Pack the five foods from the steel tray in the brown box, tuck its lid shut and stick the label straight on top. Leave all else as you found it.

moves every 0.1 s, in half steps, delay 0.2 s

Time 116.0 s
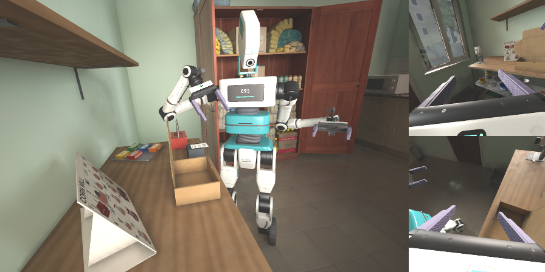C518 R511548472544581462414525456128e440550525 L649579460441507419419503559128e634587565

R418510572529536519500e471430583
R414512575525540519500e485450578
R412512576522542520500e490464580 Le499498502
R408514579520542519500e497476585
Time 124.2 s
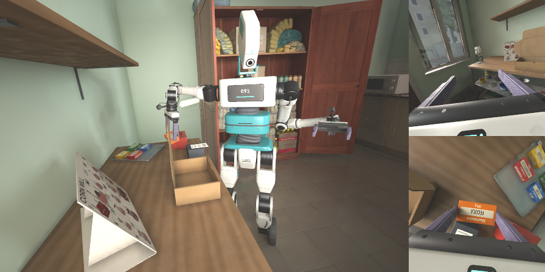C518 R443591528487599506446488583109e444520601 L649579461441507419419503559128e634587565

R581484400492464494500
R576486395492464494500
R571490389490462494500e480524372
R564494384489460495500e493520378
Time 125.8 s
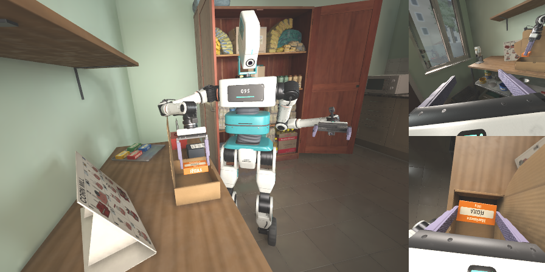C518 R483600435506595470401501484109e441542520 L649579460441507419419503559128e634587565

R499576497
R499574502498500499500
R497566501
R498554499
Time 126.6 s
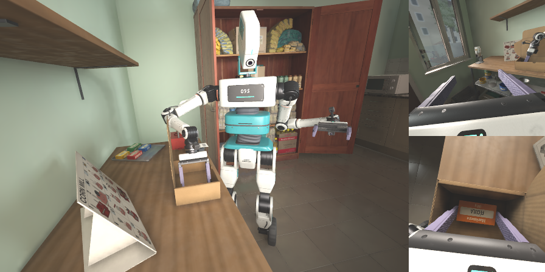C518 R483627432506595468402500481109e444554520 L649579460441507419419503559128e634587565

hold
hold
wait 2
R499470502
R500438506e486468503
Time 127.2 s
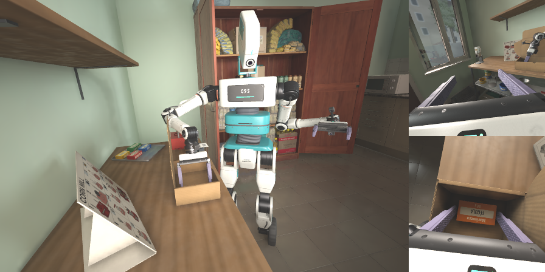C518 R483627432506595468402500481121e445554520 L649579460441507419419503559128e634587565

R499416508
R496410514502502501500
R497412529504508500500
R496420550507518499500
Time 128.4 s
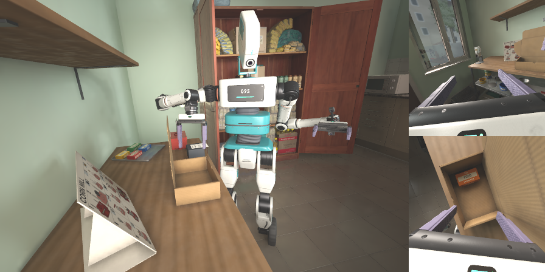C518 R477589475494598483406500534121e432537539 L649579460441507419419503559128e634588565

R429504613511538500500
R422510608509534499500
R416514601509530499500
R410516597508528501500
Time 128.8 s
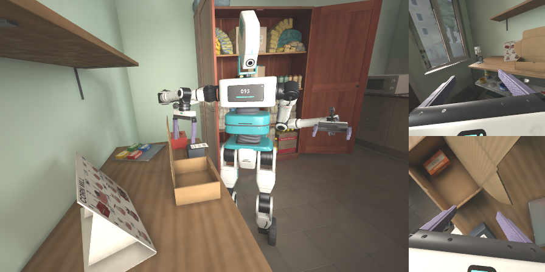C518 R463588501491599493420497560121e430531565 L649579461441507419419503559128e634588565

R409518594506528500500e552466609
R409518592506530502503
R408520589502530505500
R407522591503530508500
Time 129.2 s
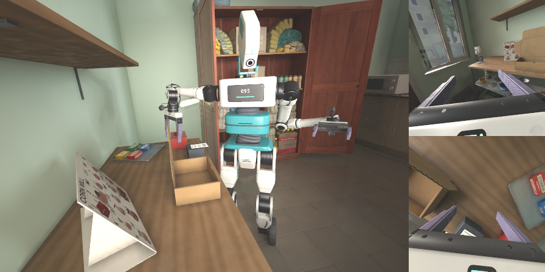C518 R443592522490600500436494577121e440522594 L649579460441507419419503559128e634587565

R407520591502532510500e549478553
R409522592501532509500e544488545
R407522591498532510500e539490536
R408524589496534514500e535490530
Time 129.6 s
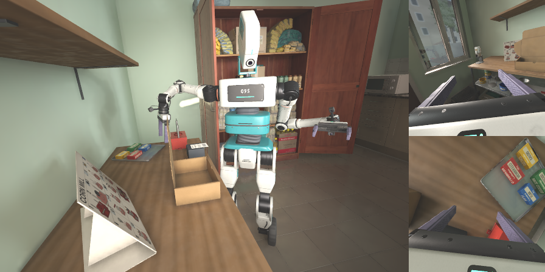C518 R422597543485599504457490590124e452516609 L649579460441507419419503559128e634587565

R410524590496536516500e529494523
R410524590495538517500e523500518
R408524589493538517500e517508516
R408524589491536516500e509516510
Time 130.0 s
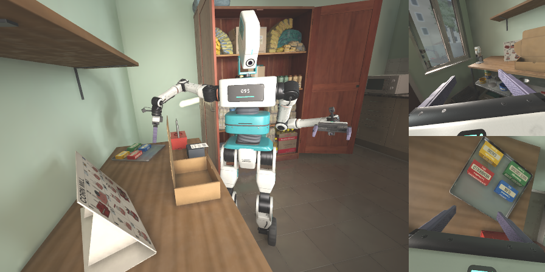C518 R402602563478597506483490598124e459514616 L649579460441507419419503559128e634587565

R415524584491532516500e504516506
R426522573491528516500e499516502
R445514553495522513500e499516502
R465508531497514507500e494510498
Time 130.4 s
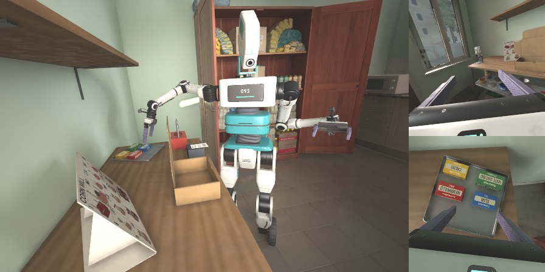C518 R383608583468595507511497599124e462517618 L649579461441507419419503559128e634587565

R484504513498506504500
hold
hold
hold
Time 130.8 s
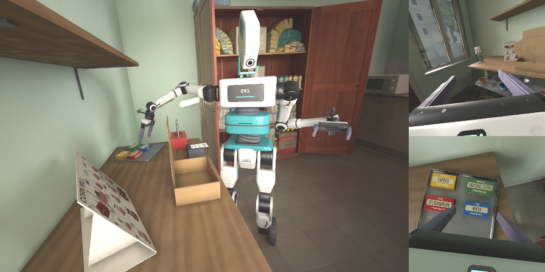C518 R376610589465593507520500598124e461519618 L649579460441507419419503559128e634587565

R496522498
R491546501
R487558501
R488560502500502500497
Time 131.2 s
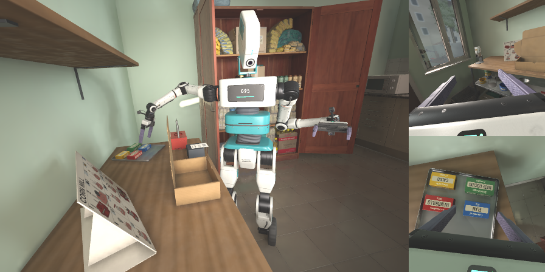C518 R376613589464593507520500598124e460519618 L649579460441507419419503559128e634587565

R491552501e482522486
R493540501
R496522500
R500506500500500500497
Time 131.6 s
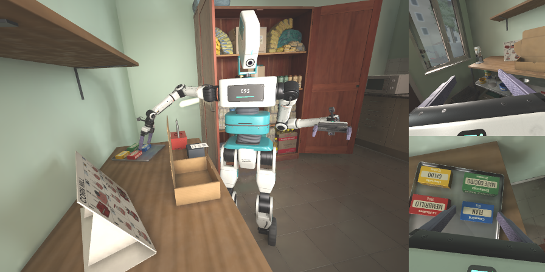C518 R373625589465593507521500598121e455524614 L649579460441507419419503559128e634587565

hold
R500498500500500500497
hold
R500500500500500500497
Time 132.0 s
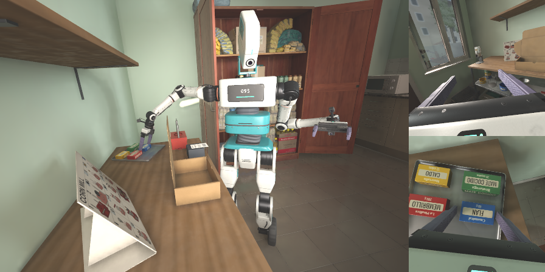C518 R373627590465593508521500598115e454525613 L649579460441507419419503559128e634587565

hold
R500500500500500500497
hold
R500500500500500500497
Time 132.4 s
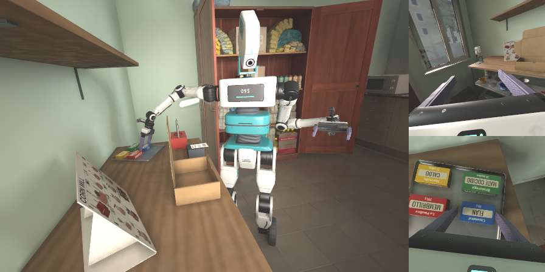C518 R373627590465593508521500598109e454525613 L649579460441507419419503559128e634587565

hold
R500500500500500500497
hold
R500500500500500500497
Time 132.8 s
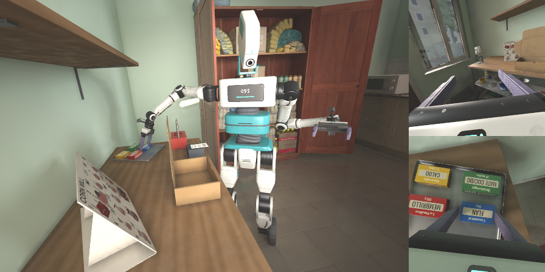C518 R373627590465593508521500598103e454525613 L649579460441507419419503559128e634587565

hold
R500500500500500500497
hold
R500500500500500500497
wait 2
R503472499500500500497
R508444497
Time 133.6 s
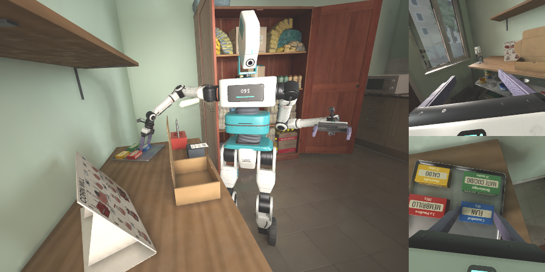C518 R373627590465593508521500598099e454525613 L649579460441507419419503559128e634587565

R516428492501496498500
R526426480502492496500e526480520
R541436463505486493500
R555450447506480490500
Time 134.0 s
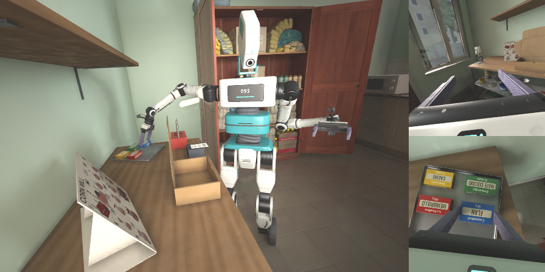C518 R375617589465593507519500598099e458521616 L649579461441507419419503559128e634587565

R571460430507474488500
R582466417509468484500e501484498
R588472413507466483500e492494492
R590476410507464483500e486494488
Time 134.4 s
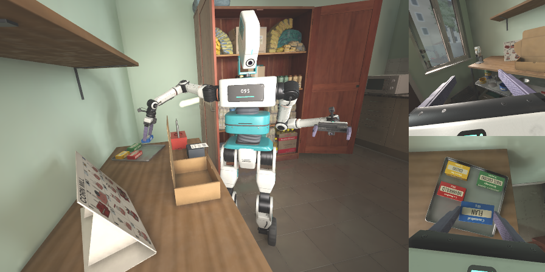C518 R384605580469595507507495600099e461515618 L649579460441507419419503559128e634587565

R592478411507464483500e480498485
R594480409504464484500
R594482411502462486500
R595484412501462487500
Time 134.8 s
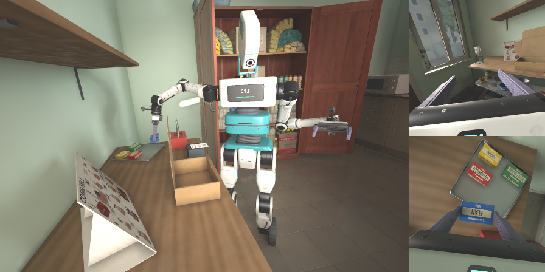C518 R404599560478597506480489597099e459514616 L649579461441507419419503559128e634587565

R597482415500462489500e461520464
R597482415500460489500
R597484415500460489500
R596486417499460491500
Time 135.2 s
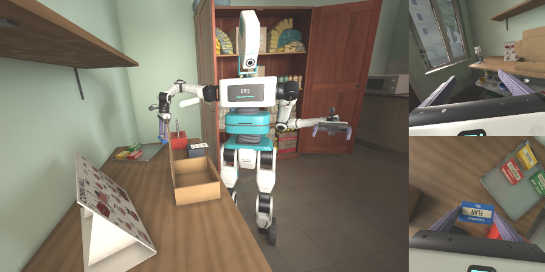C518 R428594539487599503448490585099e451516609 L649579460441507419419503559128e634587565

R595486414499460493500
R592486411497460492500
R587488406494458493500
R582490402492458494500
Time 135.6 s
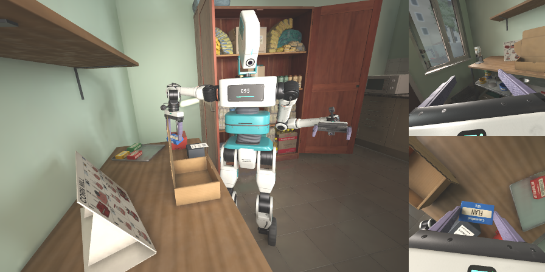C518 R450590520492600500424494565099e439522593 L649579461441507419419503559128e634587565

R575492393487456495500
R565496386484456496500
R552500381482456497500e498522397
R539504375477456499500
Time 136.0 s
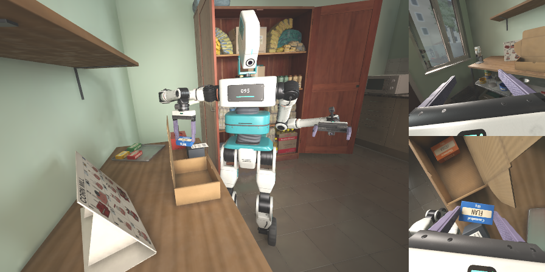C518 R468588498497600493407500536099e430531566 L649579460441507419419503559128e634587565

R525514374474456500500
R514528378475460503500
R507540401477468503500
R504550428481478503500
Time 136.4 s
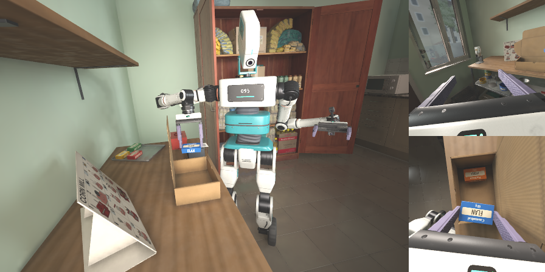C518 R478590471503597478400504502099e431536545 L649579460441507419419503559128e634587565

R502560453486486503500
R500568470490490502500
R497574486
R497574497
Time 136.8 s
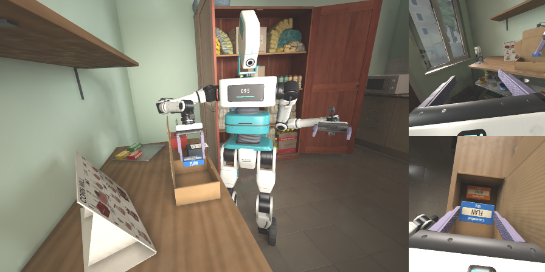C518 R480600453507594466401501483099e433543538 L649579461441507419419503559128e634587565

R498574499e506522500
R500572500e504518500
R499560502
R497544501500500500512
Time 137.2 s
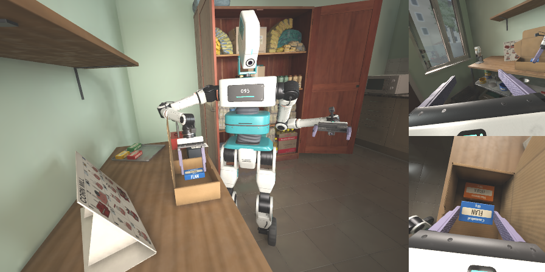C518 R480617451507593465402500481099e435549538 L649579461441507419419503559128e634587565

R497524501
hold
R500500500
hold
